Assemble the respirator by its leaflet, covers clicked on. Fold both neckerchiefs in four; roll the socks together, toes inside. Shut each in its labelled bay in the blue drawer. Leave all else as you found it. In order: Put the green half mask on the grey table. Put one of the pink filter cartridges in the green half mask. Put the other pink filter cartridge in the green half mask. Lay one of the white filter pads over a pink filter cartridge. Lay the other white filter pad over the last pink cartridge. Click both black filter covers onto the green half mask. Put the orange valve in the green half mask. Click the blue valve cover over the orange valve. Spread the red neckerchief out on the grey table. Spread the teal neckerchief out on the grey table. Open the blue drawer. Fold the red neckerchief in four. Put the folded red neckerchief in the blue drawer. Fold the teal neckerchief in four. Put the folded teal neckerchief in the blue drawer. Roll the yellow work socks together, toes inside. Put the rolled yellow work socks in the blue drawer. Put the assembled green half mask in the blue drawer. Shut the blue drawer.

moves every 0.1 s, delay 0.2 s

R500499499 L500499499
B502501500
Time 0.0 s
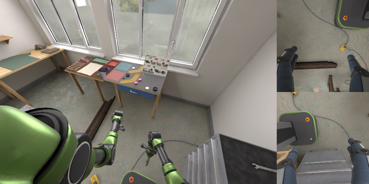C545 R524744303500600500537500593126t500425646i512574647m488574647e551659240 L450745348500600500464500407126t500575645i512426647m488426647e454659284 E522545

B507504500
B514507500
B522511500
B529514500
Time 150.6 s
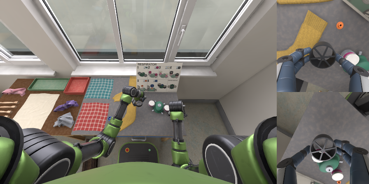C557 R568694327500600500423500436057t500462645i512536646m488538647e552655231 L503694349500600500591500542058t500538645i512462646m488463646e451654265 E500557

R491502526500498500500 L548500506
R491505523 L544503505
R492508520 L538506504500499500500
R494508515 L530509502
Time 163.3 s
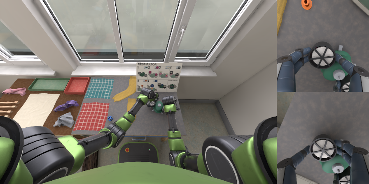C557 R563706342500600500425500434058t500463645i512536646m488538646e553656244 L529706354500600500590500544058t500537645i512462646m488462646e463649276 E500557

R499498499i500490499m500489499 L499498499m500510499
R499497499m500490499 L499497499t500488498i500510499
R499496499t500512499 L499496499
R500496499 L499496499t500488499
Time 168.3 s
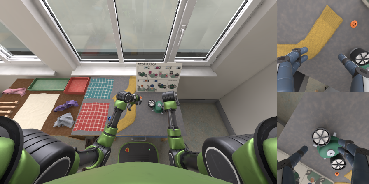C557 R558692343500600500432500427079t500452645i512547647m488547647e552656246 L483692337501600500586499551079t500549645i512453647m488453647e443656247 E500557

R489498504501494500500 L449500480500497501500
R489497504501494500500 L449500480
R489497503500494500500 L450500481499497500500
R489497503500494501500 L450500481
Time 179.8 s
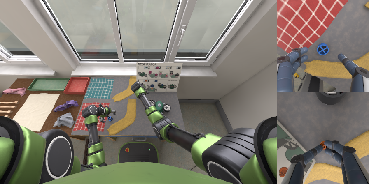C557 R504708375501600500449500414003t500491644i512512646m488511646e534646283 L436704319500600500583500556079t500549645i512453647m488453647e449654227 E500557

R501490499
R503484498
R504478497500500501500
R505475496
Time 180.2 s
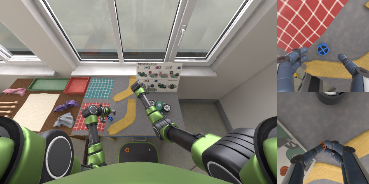C557 R504706375501600500449500414003t500492644i512512646m488511646e534647283 L436704319500600500583500556079t500549645i512453647m488453647e449654227 E500557

R506473495
R511475492499500501500
R517481489498500501500
R522488487497500502500
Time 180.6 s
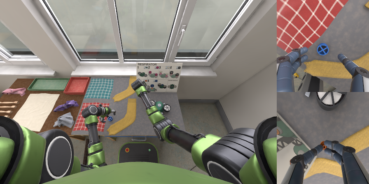C557 R506698374500600500449500414003t500492644i512512646m488511646e536648281 L436704319500600500583500556079t500549645i512453647m488453647e449654227 E500557

R525494485496500502500
R526497484495499503500
R526498483495499503500
R526499483495499503500
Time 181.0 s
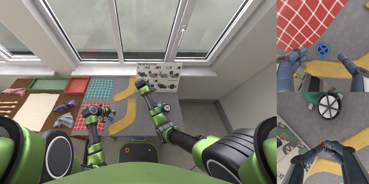C557 R513694370497600497449496414003t500492644i512512646m488511646e540650277 L436704319500600500583500556079t500549645i512453647m488453647e449654227 E500557

R526499483495499502500
R527499483495499502500
R526499483496499502500
R527499484496500502500
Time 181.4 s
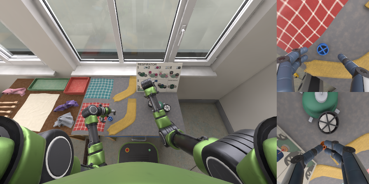C557 R523694363494599490451488414003t500492644i512512646m488511646e544652273 L436704319500600500583500556079t500549645i512453647m488453647e449654227 E500557

R526499484495500502500
R526499483495499502500
R526499483495499503500
R526500483496499503500
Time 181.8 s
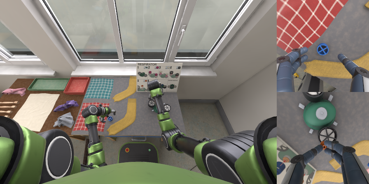C557 R531694359492599485451483414003t500492644i512512646m488511646e547653269 L436704319500600500583500556079t500549645i512453647m488453647e449654227 E500557

R526501483496499502500
R525503484497499501500
R522506486498500501500
R518507488
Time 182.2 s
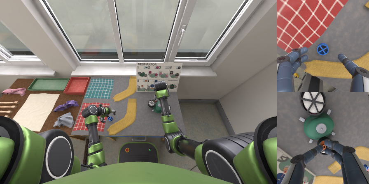C557 R539694353489597481453478415003t500492644i512512646m488511646e550654265 L436704319500600500583500556079t500549645i512453647m488453647e449654227 E500557

R513508491499500500500
R509506493
hold
hold
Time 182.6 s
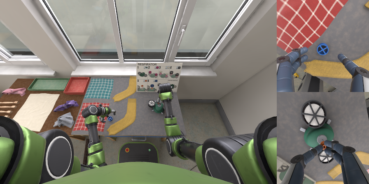C557 R545697349488597479453476415003t500492644i512512646m488511646e551655262 L436704319500600500583500556079t500549645i512453647m488453647e449654227 E500557

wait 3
R500500499
hold
R500501498
R500501498
R500502498
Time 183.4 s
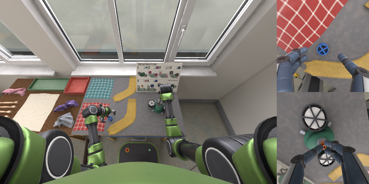C557 R546697349488597479453476415003t500492644i512512646m488511646e551655261 L436704319500600500583500556079t500549645i512453647m488453647e449654227 E500557

hold
R501502499
hold
R500501499
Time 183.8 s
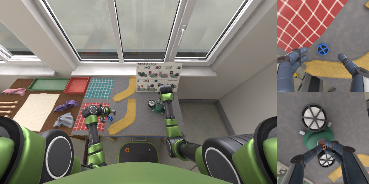C557 R546698349488597479453476415003t500492644i512512646m488511646e551655261 L436704319500600500583500556079t500549645i512453647m488453647e449654227 E500557

R500501499
R500502499
R500502499
R500502499t500502500
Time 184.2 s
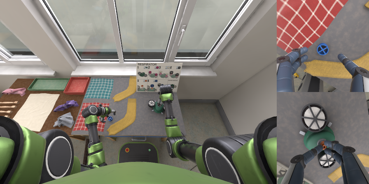C557 R546699349488597479453476415002t500492644i512512646m488511646e551655261 L436704319500600500583500556079t500549645i512453647m488453647e449654227 E500557

R500502499
R500499499
Ri500498499
hold
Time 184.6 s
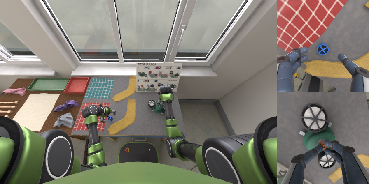C557 R546699349488597479453476415001t500492644i512512646m488510646e551655261 L436704319500600500583500556079t500549645i512453647m488453647e449654228 E500557

hold
hold
hold
hold
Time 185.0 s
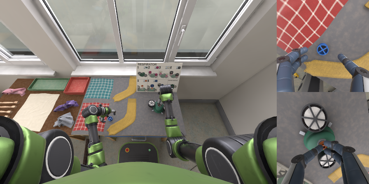C557 R546699348488597479453476415001t500492645i512511646m488510646e551655260 L436704319500600500583500556079t500549645i512453647m488453647e449654227 E500557

R500500499
R500500499501500500500
R499501499
hold
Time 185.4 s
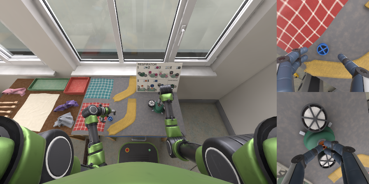C557 R546699348488597479453476415001t500492645i512511646m488510646e551655260 L436704319500600500583500556079t500549645i512453647m488453647e449654227 E500557

hold
R500501499
hold
R500501499
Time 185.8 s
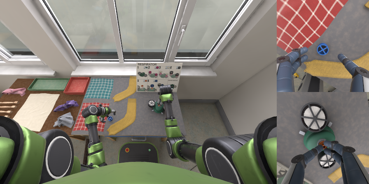C557 R546699348488597479453476415001t500492644i512511646m488509646e551655260 L436704319500600500583500556079t500549645i512453647m488453647e449654227 E500557

hold
R500501499
hold
R500502499i500499500
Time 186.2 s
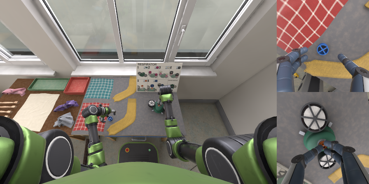C557 R546700348488597479453476415001t500493644i512511646m488509646e551655260 L436704319500600500583500556079t500549645i512453647m488453647e449654227 E500557

hold
R500502499i500499500
Ri500499500
R500502499
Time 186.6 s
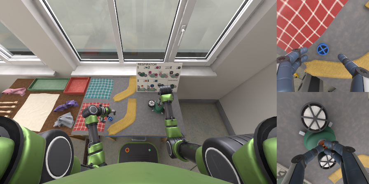C557 R546700349488597479453476415000t500493644i512511646m488509646e551655260 L436704319500600500583500556079t500549645i512453647m488453647e449654228 E500557

hold
R500502499
hold
R500502499
hold
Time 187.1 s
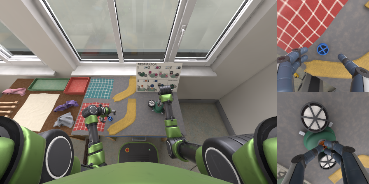C557 R546701349488597479453476415000t500493644i512512646m488509646e551655260 L436704319500600500583500556079t500549645i512453647m488453647e449654228 E500557

hold
R500499499
hold
hold
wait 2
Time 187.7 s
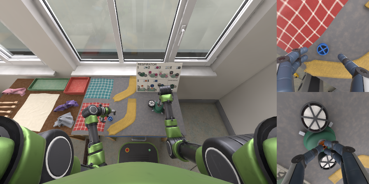C557 R546701349488597479453476415000t500493644i512512646m488509646e552655260 L436704319500600500583500556079t500549645i512453647m488453647e449654228 E500557

hold
Ri500499499
R500500499
R500501499
hold
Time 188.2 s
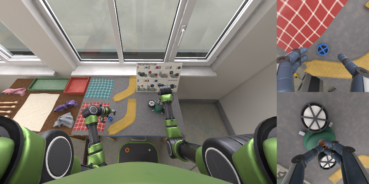C557 R546700348488597479453476415000t500493644i512512646m488509646e551655260 L436704319500600500583500556079t500549645i512453647m488453647e449654227 E500557

R500502499
hold
R500502499
R500502499499500501500
hold
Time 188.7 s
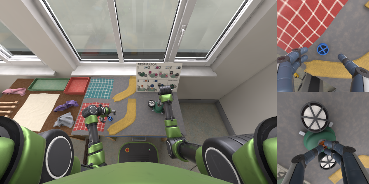C557 R546701349488597479453476415000t500493644i512512646m488509646e552655260 L436704319500600500583500556079t500549645i512453647m488453647e449654228 E500557

hold
R500501499500500500500
hold
hold
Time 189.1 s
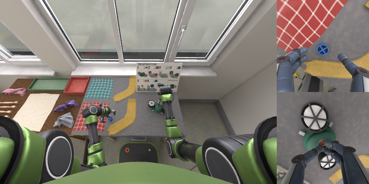C557 R546701349488597479454475415000t500493644i512512646m488509646e552655260 L436704319500600500583500556079t500549645i512453647m488453647e449654228 E500557

hold
R500500499
R500499499500500499500t500498500i500500499m500501500
Rt500491501i500504500m500506500
R500499499t500486502i500508501m500511501
R500499499t500485502i500508501m500511501
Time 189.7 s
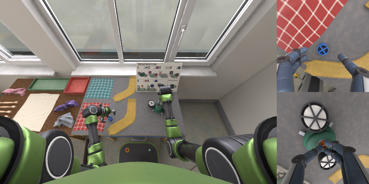C557 R546701349489597479453476415003t500492644i512513645m488511646e551655260 L436704319500600500583500556079t500549645i512453647m488453647e449654228 E500557

Rt500485502
Rt500491501i500503500
Rt500498500m500501500
hold
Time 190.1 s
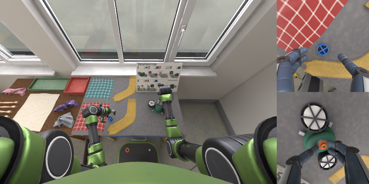C557 R546701349489597479453476415026t500477646i512520646m488521647e552655260 L436704319500600500583500556079t500549645i512453647m488453647e449654228 E500557

Rt500501500
hold
Rt500501500
Rt500501500
hold
Rt500501500
hold
hold
R500500499
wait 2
R500496499
R500492499t500499500
R500487499501501500500
